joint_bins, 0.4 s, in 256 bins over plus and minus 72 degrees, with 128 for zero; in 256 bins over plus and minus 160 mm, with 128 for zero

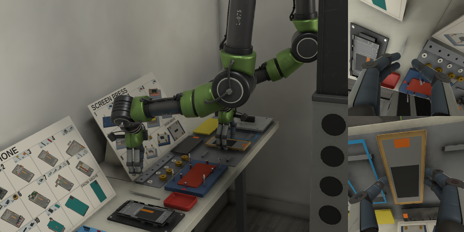R joints -17 -11 80 -38 -84 -63, 336 -213 824, 0 0 -100, 1 100 0, 71, tips 0 -45 145, 12 44 147, -12 44 147. L joints 8 -1 81 41 -77 91, 465 207 893, 0 0 -100, 31 -95 0, 23, tips 0 21 146, 12 -20 147, -12 -20 147. Torso joints 843. Base. Camera -354 1346 1599, 47 -80 -36, -87 -48 -8

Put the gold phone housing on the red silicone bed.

125 125 146 134 111 128 114 128 128 128 128 128 128 128 128 128 128 128 128 128 128 128 47 128 128 128 128 128 128 128 128 128 128 128 128 128
